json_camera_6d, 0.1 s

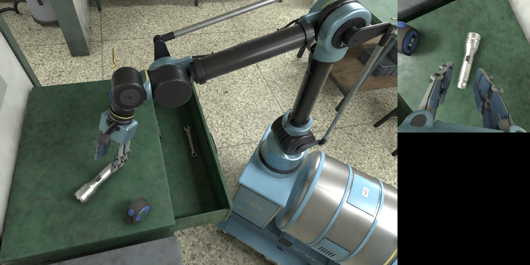R -264 76 757, -38 73 57, -83 -54 14, 48. Camera 945, 8 -59 -80
{"arm": {"position": [-0.264, 0.076, 0.757], "rotation": [-0.415, 0.421, -0.807, -0.828, -0.542, 0.144], "gripper": 0.048}}

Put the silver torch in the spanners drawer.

{"arm": {"position": [-0.275, 0.087, 0.772], "rotation": [-0.421, 0.417, -0.805, -0.825, -0.546, 0.149], "gripper": 0.048}}
